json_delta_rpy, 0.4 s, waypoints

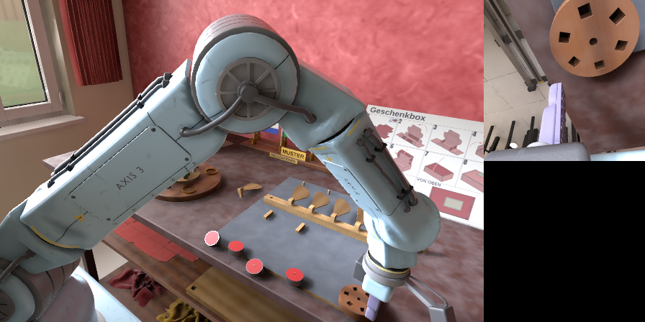R 423 -404 53, 0 0 -100, 99 -11 0, 72. Base. Camera -17 -432 500, 74 54 -41, 60 -80 3

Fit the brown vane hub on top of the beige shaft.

{"arm": {"position": {"x": -2.4, "y": 14.7, "z": -25.8}, "rotation": {"roll": -0.5, "pitch": -0.2, "yaw": -0.5}}, "base": {"forward": 0.0, "left": -0.2, "turn_left": 0.0}}
